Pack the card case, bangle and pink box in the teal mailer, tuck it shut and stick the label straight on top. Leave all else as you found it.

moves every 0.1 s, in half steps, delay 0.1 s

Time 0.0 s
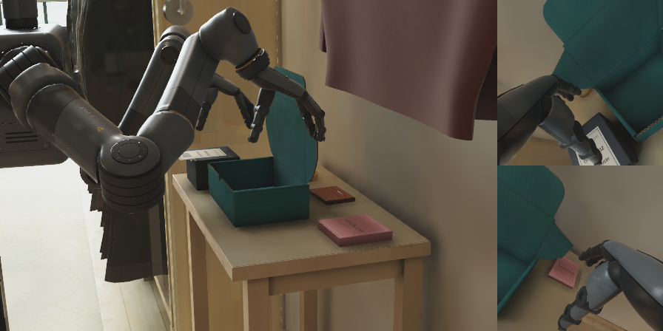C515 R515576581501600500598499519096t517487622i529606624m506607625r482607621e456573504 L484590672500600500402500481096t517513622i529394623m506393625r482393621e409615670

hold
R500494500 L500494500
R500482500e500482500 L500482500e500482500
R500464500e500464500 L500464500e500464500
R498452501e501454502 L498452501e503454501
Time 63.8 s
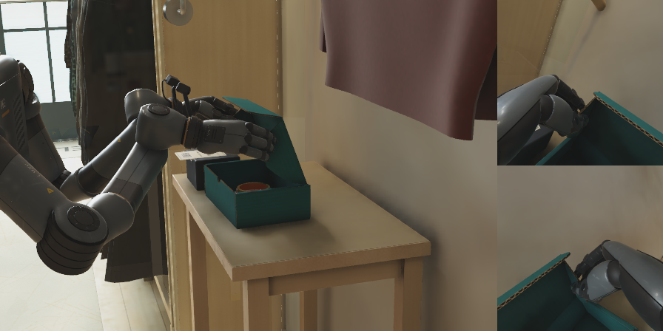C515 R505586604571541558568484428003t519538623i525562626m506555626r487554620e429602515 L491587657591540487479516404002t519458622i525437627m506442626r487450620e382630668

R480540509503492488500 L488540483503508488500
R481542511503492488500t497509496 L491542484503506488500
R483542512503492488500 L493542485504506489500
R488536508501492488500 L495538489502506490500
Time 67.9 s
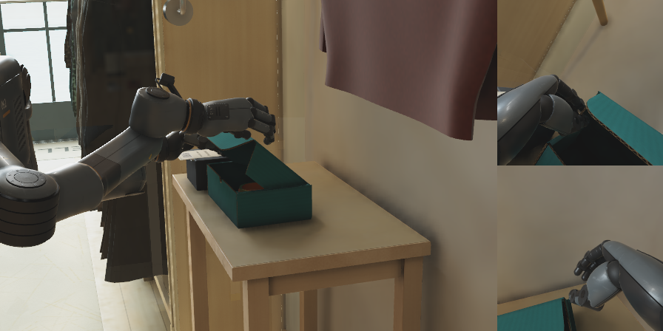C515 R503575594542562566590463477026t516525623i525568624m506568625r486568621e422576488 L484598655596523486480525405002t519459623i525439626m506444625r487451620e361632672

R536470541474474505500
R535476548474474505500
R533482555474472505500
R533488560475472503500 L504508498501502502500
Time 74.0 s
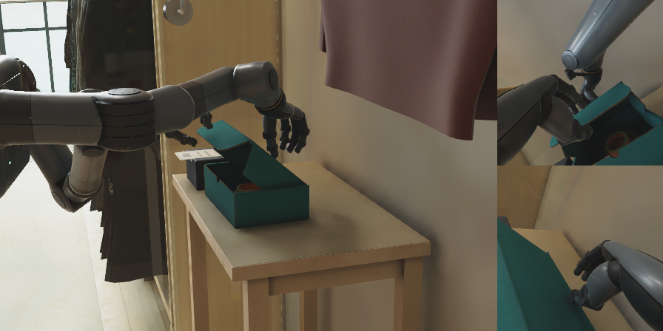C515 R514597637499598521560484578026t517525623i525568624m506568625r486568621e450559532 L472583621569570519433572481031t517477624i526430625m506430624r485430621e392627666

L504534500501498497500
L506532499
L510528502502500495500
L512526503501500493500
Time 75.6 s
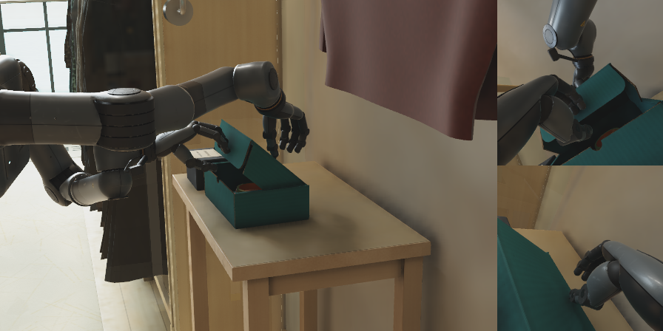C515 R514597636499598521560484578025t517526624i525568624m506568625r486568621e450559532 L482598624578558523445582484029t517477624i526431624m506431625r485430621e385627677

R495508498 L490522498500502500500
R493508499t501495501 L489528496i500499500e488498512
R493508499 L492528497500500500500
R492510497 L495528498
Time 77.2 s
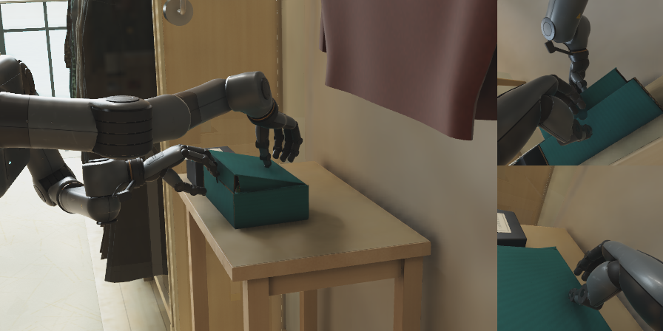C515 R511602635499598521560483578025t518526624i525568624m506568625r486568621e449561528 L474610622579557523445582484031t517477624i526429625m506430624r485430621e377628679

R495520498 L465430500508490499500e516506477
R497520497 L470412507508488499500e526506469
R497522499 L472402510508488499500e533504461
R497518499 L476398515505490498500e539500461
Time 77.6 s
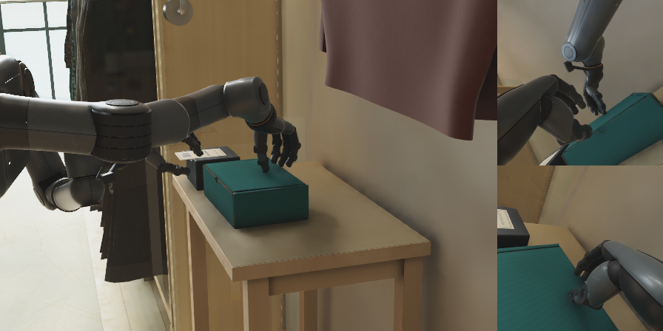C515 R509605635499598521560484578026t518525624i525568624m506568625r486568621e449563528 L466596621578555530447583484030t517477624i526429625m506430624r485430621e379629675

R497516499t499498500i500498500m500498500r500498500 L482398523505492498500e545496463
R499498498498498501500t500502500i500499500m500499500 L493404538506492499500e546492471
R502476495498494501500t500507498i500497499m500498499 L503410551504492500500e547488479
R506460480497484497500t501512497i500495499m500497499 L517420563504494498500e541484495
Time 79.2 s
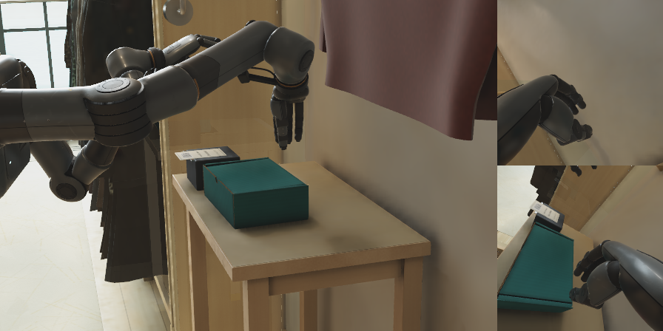C515 R515585608500600506504494600021t516528624i525566625m506566625r486566621e449554526 L479559677574552542450585485030t517477624i526429625m506430624r485430621e384626679

R498500496 L446592482502496499500
L446592476503496501500e366504479
L445590474503496501500e370490484
L445592474e374480482
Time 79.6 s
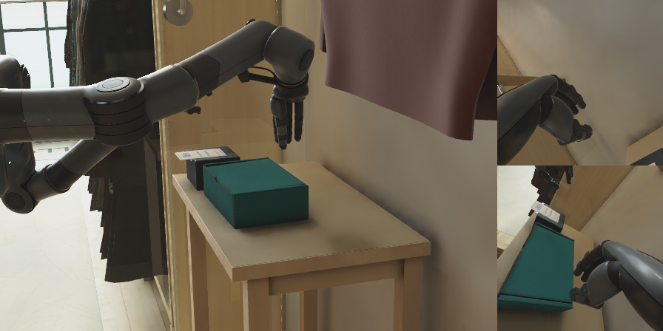C515 R515585608500600506503494600021t516528624i525566625m506566625r486566621e449554526 L468578675573550546450586485030t517477624i526429625m506430624r485430621e355630675

L445590474502496499500e384470486
L447590474504494500500
L449586475504494500500
L461570480504494500500
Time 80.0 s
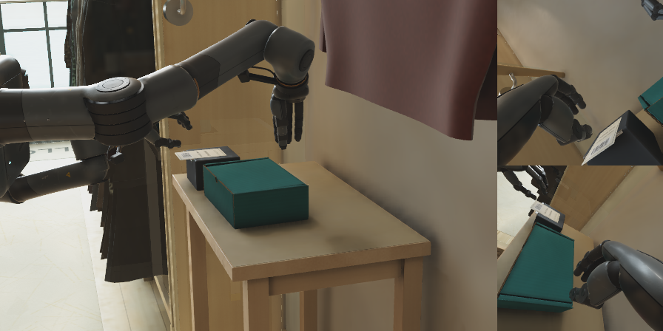C515 R515585608500600506503494600021t516528624i525566625m506566625r486566621e449554526 L456597670572549549451586486030t517477624i526429625m506430624r485430621e330624672

L474552485504492500500
L488528492
hold
hold
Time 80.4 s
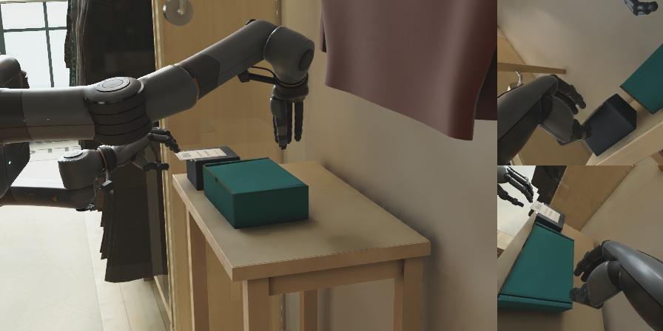C515 R515585608500600506503494600021t516528624i525566625m506566625r486566621e449554526 L450608667570547554452587486030t517477624i526430625m506430624r485430621e323620673

hold
hold
hold
L510500509
L520500515
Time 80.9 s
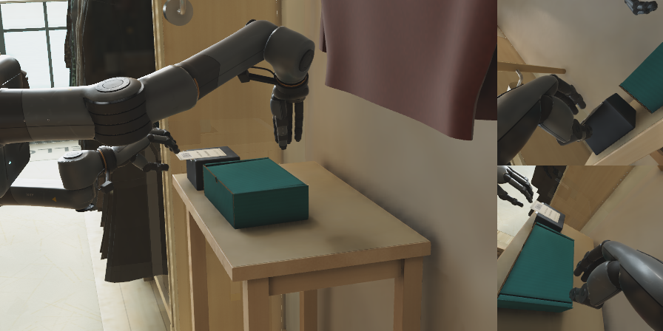C515 R515585608500600506504494600021t516528624i525566625m506566625r486566621e449554526 L450609667570548554452586486030t517477624i526430625m506430624r485430621e323621673

L526500519
L527500521
L523500518
L519500513
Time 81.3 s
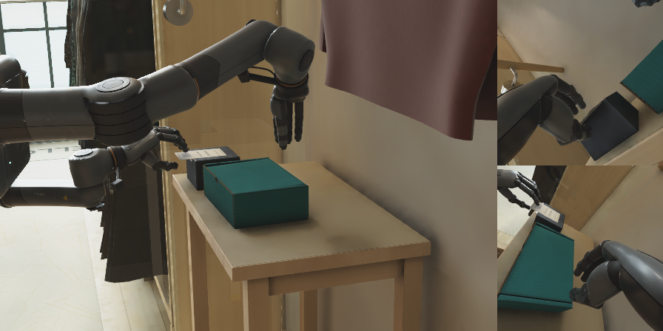C515 R515585608500600506504494600021t516528624i525566625m506566625r486566621e449554526 L455609671569548554452587486030t517477624i526430625m506430624r485430621e327622673

L510500509
hold
hold
Lt500496500i500503500m500502500r500502500
Lt500494500i500505500m500505500r500505500
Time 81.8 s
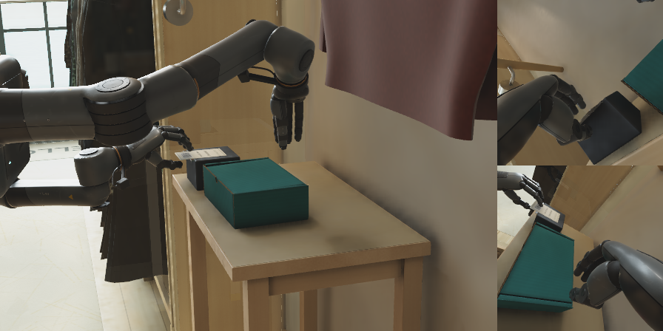C515 R515585608500600506504494600021t516528624i525566625m506566625r486566621e449554526 L457608673570548554452587486030t517477624i526430625m506430624r485430621e329623673

Lt500494500i500505500
Lt500495500i500505500m500505500r500505500
Lt500495500i500505500m500505500r500505500
Lt500495500i500505500m500505500r500505500
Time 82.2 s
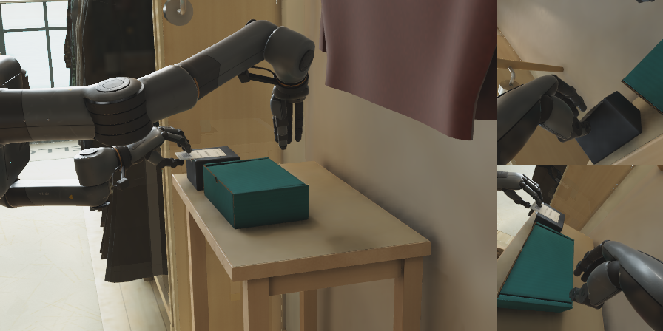C515 R515585608500600506504494600021t516528624i525566625m506566625r486566621e449554526 L457609673570548554452587486018t517470624i525436625m506436624r486435621e329623673

Lt500495500i499505500m500505500r500505500
Lt500495500i499505500m500505500r500505500
Lt500495500i499506500m500505500r500505500
Lt500494500i499506500m500505500r500505500
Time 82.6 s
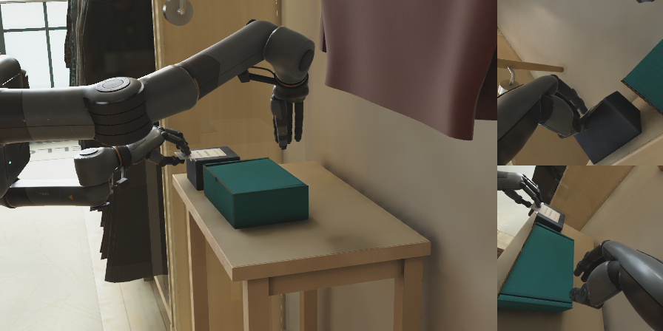C515 R515585608500600506504494600021t516528624i525566625m506566625r486566621e449554526 L457609673570548554452587486005t517464624i524442625m506442625r486442621e329623673

L500498500t500494500i499506500m500505500r500505500
L497484499t500497499i500503499m500500499r501506500
L497468499t501494497i500506497m500500499
L496458500t501490495i499507496m500501498
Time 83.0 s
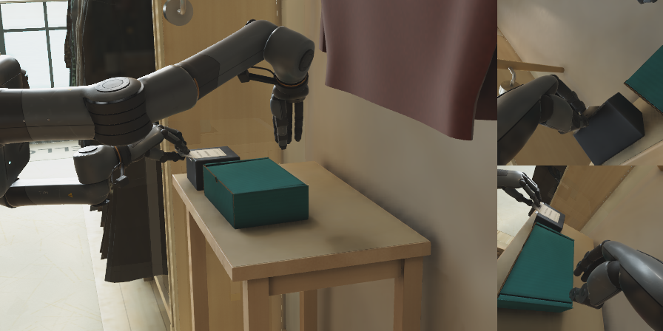C515 R515585608500600506504494600021t516528624i525566625m506566625r486566621e449554526 L457606673570548554452586486000t517461624i524445626m506446624r487448621e329624673

L492450497t501489495m500502499
L492442497t501489496m500503499r500502499
L497434497502498499500t501490497
L509440485502496495500t501491497
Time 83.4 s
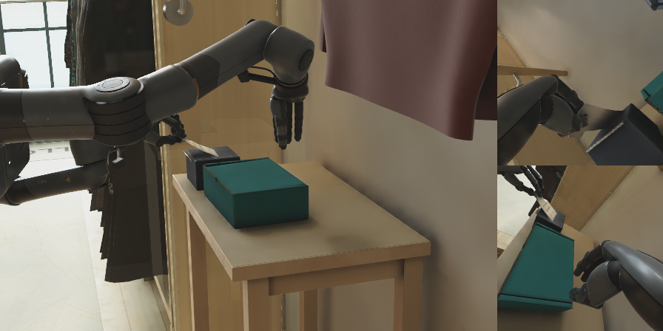C515 R515585608500600506504494600021t516528624i525566625m506566625r486566621e449554526 L455595672569548554452586486000t517459623i524447624m506445624r487450621e331625670

L526454469503496492500
L545476454504494489500e582530477
L561492440506494489500e594526480
L566498433506494489500e606518496
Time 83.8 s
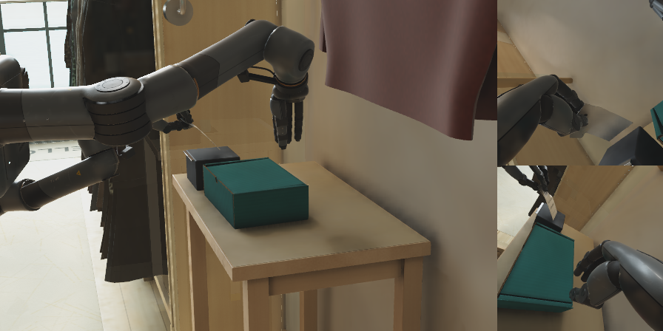C515 R515585608500600506504494600021t516528624i525566625m506566625r486566621e449554526 L464587663570541559459590486000t517459623i524447624m506445624r487451620e349632664

L568498432503494488500e614508510
L566498433504494489500e613500508
L564498432504496489500e611492503
L560496429503498492500e608484497
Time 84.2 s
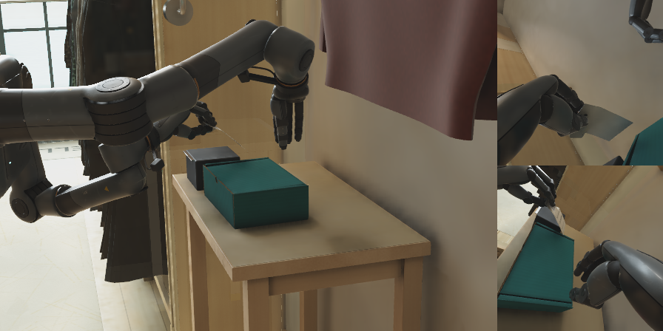C515 R515585608500600506504494600021t516528624i525566625m506566625r486566621e449554526 L477586651570534563466593487000t517459623i524447624m506445624r487451620e367633665

L556496429e607474498
L556502429497504508500m500504498e600468499
L554508434493510518500e590464499
L547512444494512520500e569470493
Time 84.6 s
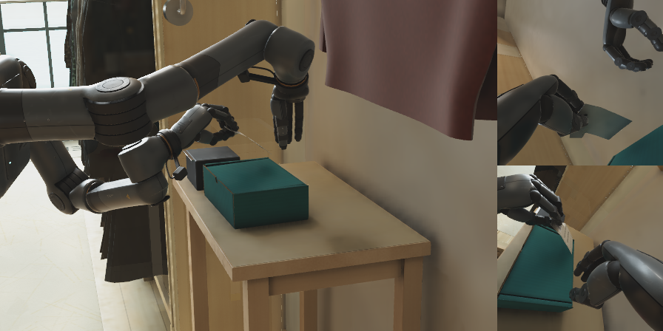C515 R515585608500600506504494600021t516528624i525566625m506566625r486566621e449554526 L490587636570535562465593487000t517459623i524446624m506445624r487451620e390628665

L537512455494512516500e549476491
L521508473496508511500e526486495
hold
hold
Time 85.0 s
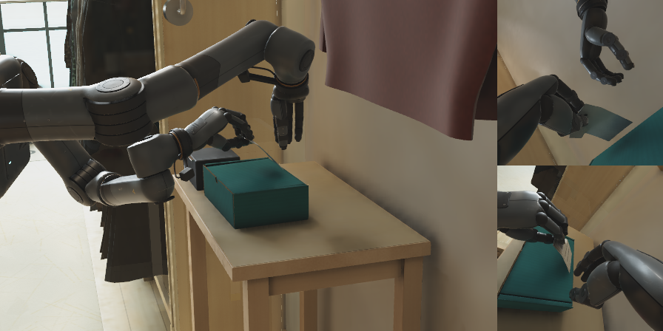C515 R515585608500600506504494600021t516528624i525566625m506566625r486566621e449554526 L496589627570544557455588486000t517459623i524446624m506445624r487451620e402623663

hold
hold
hold
R496506511 L497514499500498500500
R493514523 L493526499498496501500
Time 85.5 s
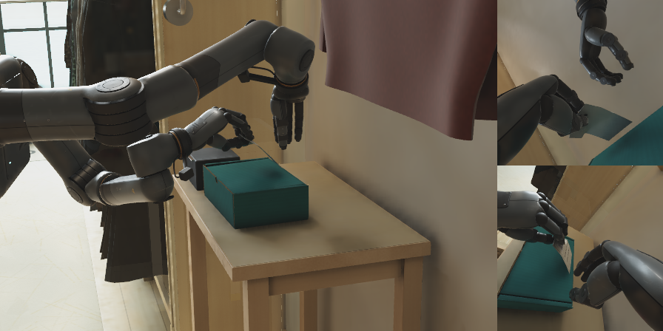C515 R515585608500600506504494600021t516528624i525566625m506566625r486566621e449554526 L496589628570544556455588486000t517459623i524446624m506445624r487451620e402623664

R492520530e503502512 L486530498
R491522533 L482526495499498503500
R491520533 L482526495500500504500
R489522534 L484526494499500507500e493498510
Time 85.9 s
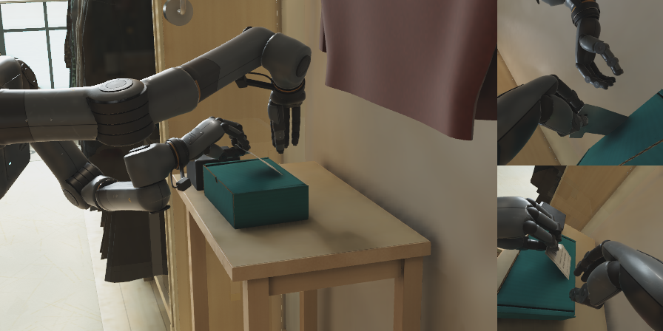C515 R513589614500600506504494600021t516528624i525566625m506566625r486566621e449555529 L494595627568545557454588485000t517459623i524446624m506445624r487451620e399625663

R489522534499498498500 L485528496497500508500e502492514
R489524534 L488526497496500511500e501496506
R489524534 L492522497493500518500e497504493
R490522531 L497514499491500524500t502492497m500505497
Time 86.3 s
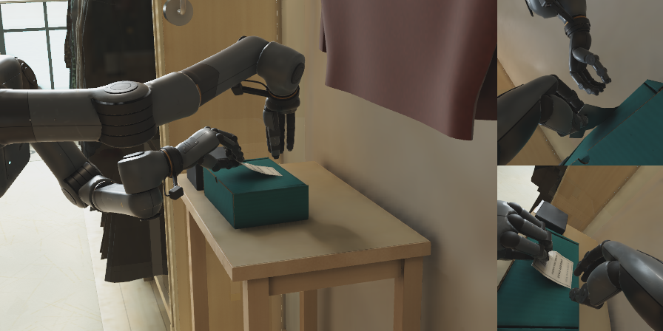C515 R511594621500600505503495600021t516528624i525566625m506566625r486566621e450557532 L491601626565550556449585483000t517459623i524446624m506445624r487451620e398624665

R492520526 L500510500491500528500
R493520523 L503510501491498533500
R492520521 L506506504489498534500i500504499m500505498
R492520521 L509498505488500532500t501492498i500503499m500503499
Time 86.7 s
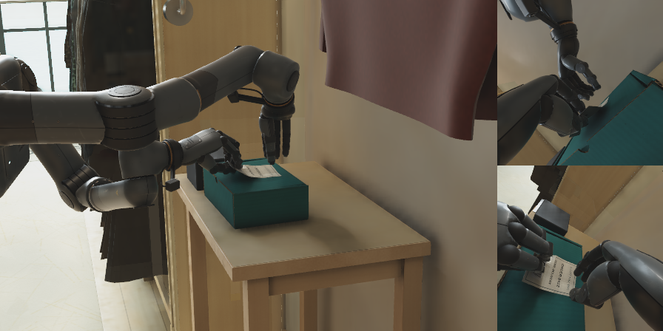C515 R509598626500600505503495600021t516528624i525566625m506566625r486566621e450559535 L490604625553566553433571478000t517460623i524447624m506446623r487451620e398625660

R492520521 L507494506491500528500t500490497i500505499m500500501
R491520519 L505494502493500523500t500489497i500506498
R494518511 L504494500496500515500t500489496
R497518503 L502496499497500508500i499507497m500502499
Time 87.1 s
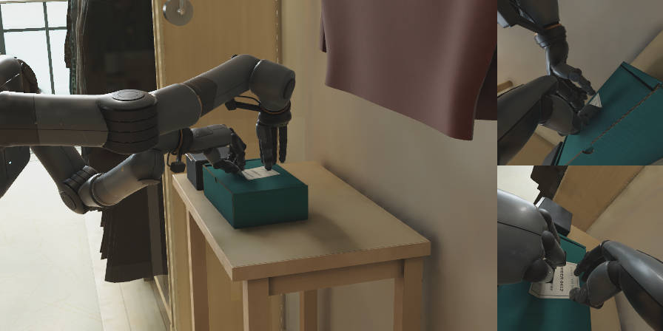C515 R507603631500600505503495600021t516528624i525566625m506566625r486566621e451561537 L491604626538580547420554473000t518460623i524446625m506446624r487450621e401624653

R500518500 Lm500504498
R500516500 L500498500499500503500
R500512500
Rt501500500 L501500502500500500500m500503499
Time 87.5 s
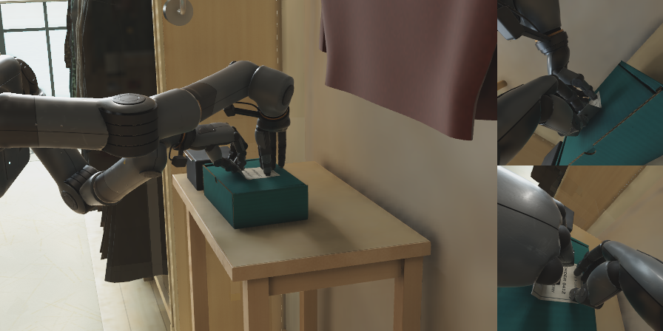C515 R507605631501600505503495600022t516528624i525566625m506566625r486566621e451562538 L491604626534582546418550472000t517459623i524447624m506446624r487451620e402624652

hold
R500512500
hold
hold
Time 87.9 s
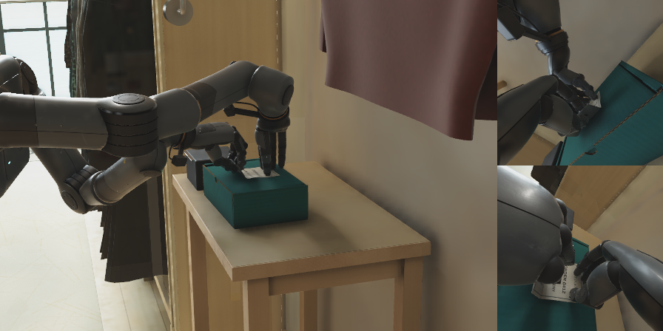C515 R507605631501600505503495600021t517528624i525566625m506566625r486566621e451562538 L491604626534582546418550473000t517459623i524447624m506446624r487451620e402624652

hold
Rt501499500 L502502504
hold
hold
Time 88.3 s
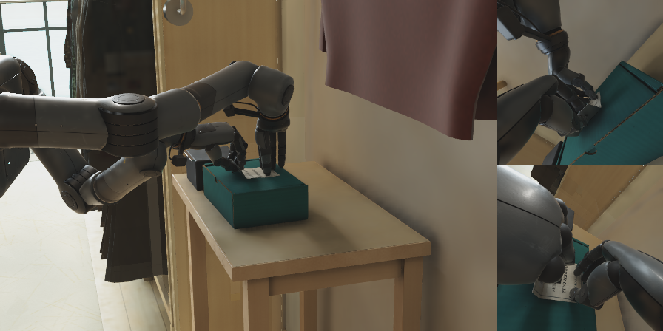C515 R507606631501600505503495600021t517528623i525566625m506566625r486566621e451562538 L491604626535582546418550473000t517459623i524447624m506446624r487451620e402624652

hold
Lt501495499i500503499m500502499
Lt500501500i500501500m500501500
Li500499500m500499500r500499500
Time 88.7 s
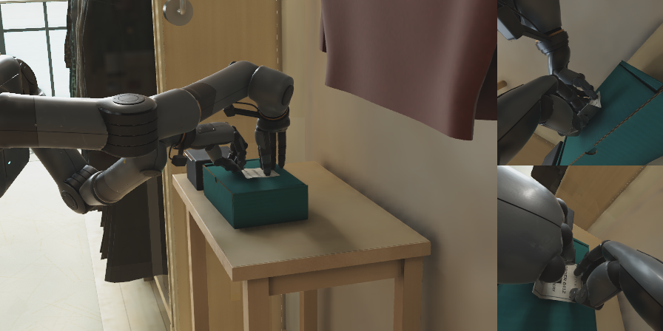C515 R507606631501600505503495600021t517528623i525566625m506566625r486566621e451562538 L491604626535582546418550473000t517459623i524447624m506446624r487451620e402624652

Lt500502500i500498500m500498500r500498500
Rm500501499 Lt500502500i500497500m500497500r500497500
Lt500503500i500497500m500497500r500496500
Rm500501500 Lt499510500i501493500m500493500r499493499
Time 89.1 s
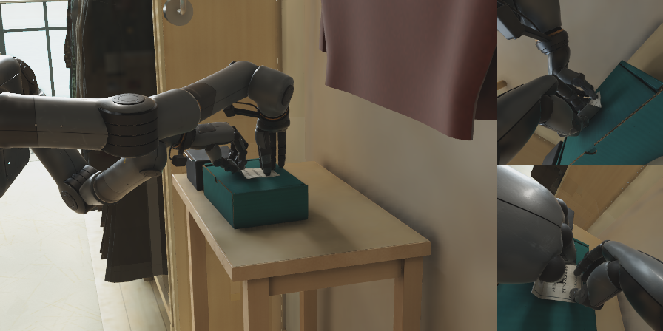C515 R507606631501600505503495600022t517528623i525566625m506566624r486566621e451562538 L491604626534582546418550472000t518460623i524444624m506444624r487449620e402624652

Rm500500501 L502500499t499512500i501493500r499492500
Rm500501500 Lt499512500r499491501
Rm500499500 Lt499508500r499493501
R500512500501500502500 L497500499t499505501m500499501
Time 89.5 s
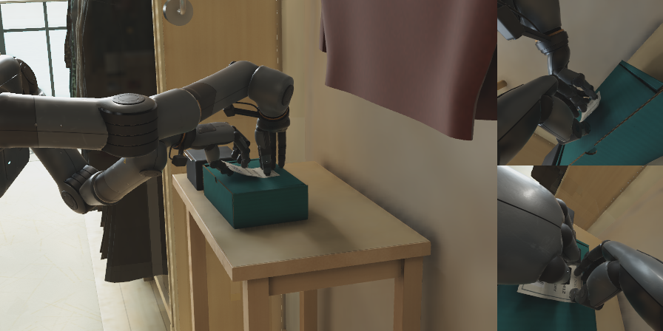C515 R507606632501600505503495600022t517527623i525566625m506567624r486566621e451562538 L491604626534582546418550472019t517472623i525437624m506437624r486438621e402624652

L488498497
L480496494t499502501
Rt500500501 L479496492t500497500
L479494492t500495500
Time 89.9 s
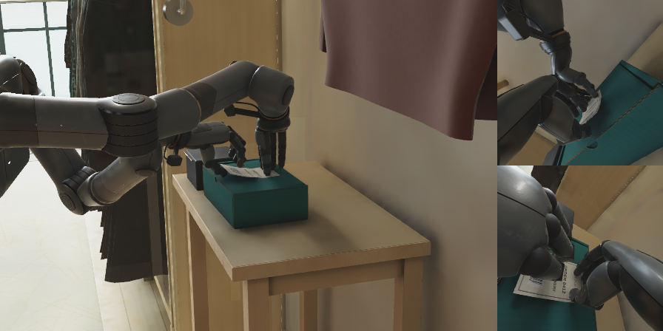C515 R507606632501600505503495600022t517527623i525566625m506566625r486566621e451562538 L488603625534582546418550472022t516475624i525437624m506436625r486436621e401624652

L474490490
L467486491498502496500t500504500i501493500m500493500r499493500e494504505
L464478492498504490500t500511500i501488500m500488500r499490500
R497504499 L464470498494508483500t500515500i501485501m500487500r499489501
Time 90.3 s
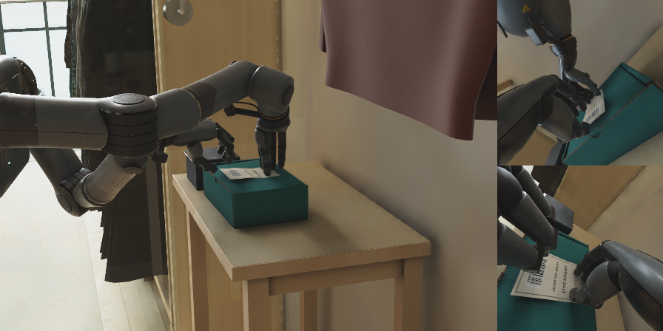C515 R507605631500600505503495600021t517528624i525566625m506566625r486566621e451562538 L482600623537581545419552473024t516473624i525433624m506433625r486433621e399625651

R495486498t501499500 L465462505493512475500i501490500m500489500r499489500
R482478495 L467458510491514471500m500494500
R464480488t500499500e495488459 L472456517491516469500
R449492483e492490449 L478460519491516469500i500499500
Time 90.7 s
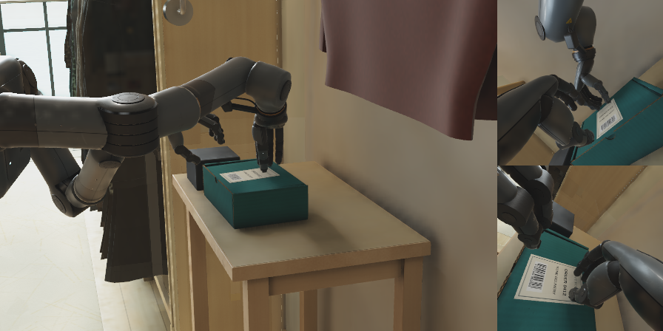C515 R503602630500600505503495600022t517527624i525566625m506566625r486566621e450561533 L475590625559573535429567478049t516486624i526421625m506420625r484420621e392628661

R446500482t499500500 L482464519493514470500
R456510485 L488472518494510476500
R472516491 L493480514495508485500
R484524494 L496490506498504490500
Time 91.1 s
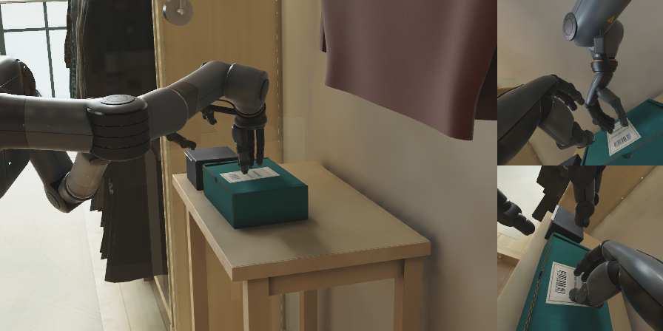C515 R494603627501600505503495600022t517527624i525566625m506566625r486566621e448561525 L472584627572564526440577480050t516487624i527420625m506420625r484420621e387629669

R492526497 L499496503500502496500
R497522499
hold
R500506500t501500500
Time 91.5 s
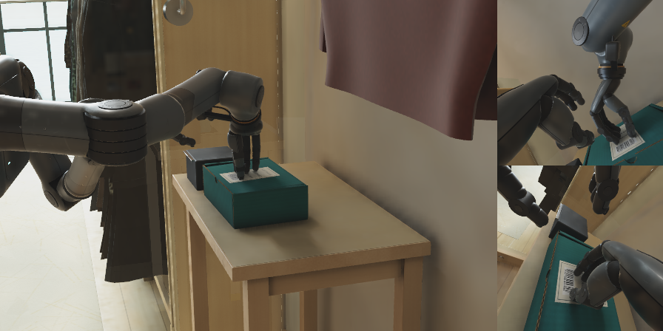C515 R492606627501600506503494600022t516528624i525566625m506566625r486566621e448562524 L472583628575561525442579481050t516487624i527420625m506420625r484420621e386628672

R503488501
R501466497501502502500t502493500i500505500m500506500r500506500 L501500502
R501448487500506500500t501488500i501511500m500511500r499510500
R499444468500516500500t500487500i501513500m500513500r499511500e490466467 L497498499
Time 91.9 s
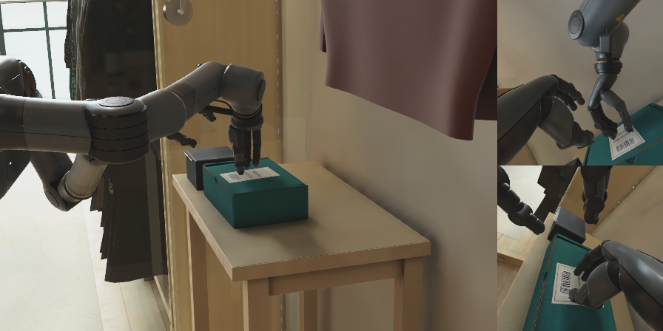C515 R493602626500600505504495600027t517525624i526569625m506569625r485569621e448561523 L472583628575562525441579481050t516487624i527420625m506420625r484420621e386628672

R500444447502526499500i501509500r499509500e479460444
R502448436500530500500e473466435 Le503500501
R502448431500532500500e468468438
R502448436500530500500e469472446
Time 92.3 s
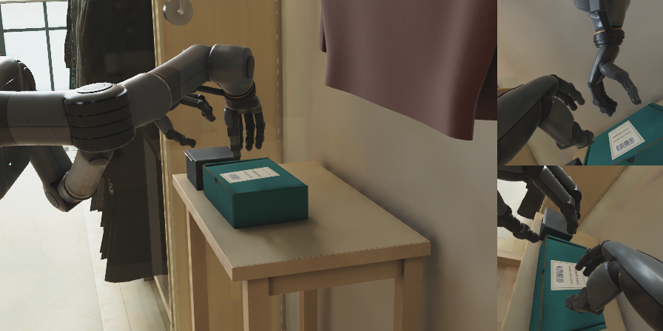C515 R493590615501600505523495597049t517514624i527580625m506580625r484580621e444554513 L472583628575562525441579481050t516487624i527420625m506420625r484420621e386629672

R501454438500528500500e466472449
R501460449501524502500e471476460
R501472462499518503500
R502484479498512501500
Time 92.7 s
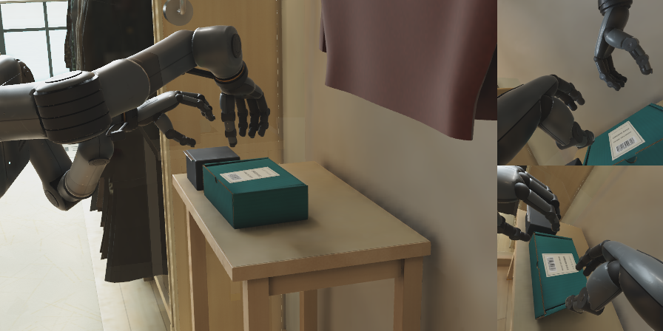C515 R493580603502600506541494591049t517514624i527580625m506580625r484580621e437548502 L472583628575562525442579481050t516487624i527420625m506420625r484420621e386628672

R501494493
hold
hold
hold
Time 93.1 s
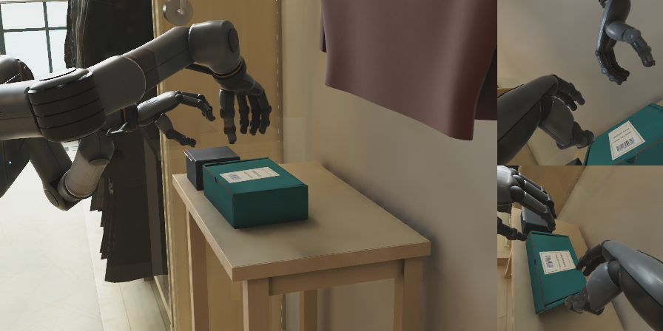C515 R493579601502600505545495589049t517514624i527580625m506580625r484580621e436547501 L472583628575562525441579481050t516487624i527420625m506420625r484420621e386628672

hold
hold
hold
hold
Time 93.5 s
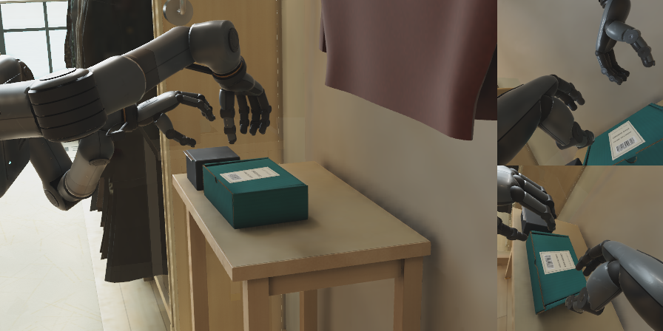C515 R493579601502600505545495589049t517514624i527580625m506580625r484580621e436547501 L472583628575562525441579481050t516487624i527420625m506420625r484420621e386628672

hold
hold
hold
hold
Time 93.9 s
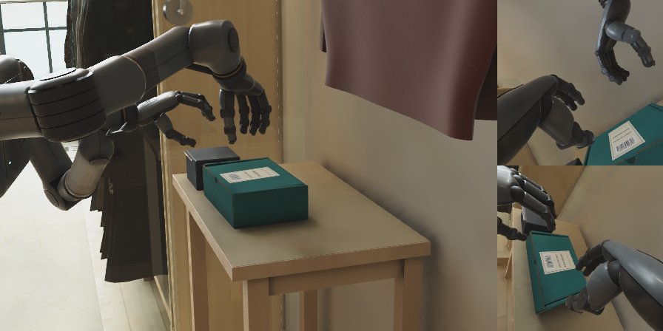C515 R493579601502600505545495589049t517514624i527580625m506580625r484580621e436547501 L472583628575562525441579481050t516487624i527420625m506420625r484420621e386628672

done
